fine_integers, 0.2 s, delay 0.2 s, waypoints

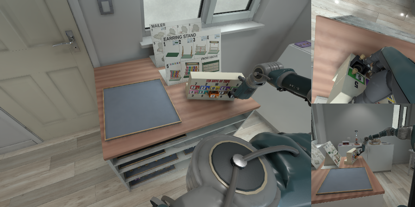R 121 -769 938, 53 -70 -48, -29 38 -88, 63, tips 15 -8 124, 15 96 126, 7 43 74, -10 40 66, -22 39 59. Base. Head -50 48. Camera 100 -65 1426, 43 -51 -74, -77 -64 0
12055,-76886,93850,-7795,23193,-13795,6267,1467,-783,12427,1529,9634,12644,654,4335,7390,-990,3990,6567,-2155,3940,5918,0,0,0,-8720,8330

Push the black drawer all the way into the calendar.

12055,-76886,95450,-8130,24120,-12625,4649,1613,1030,12711,1529,10336,12444,648,4386,7311,-994,3982,6565,-2098,3950,5838,10,-12,3,-8655,8338
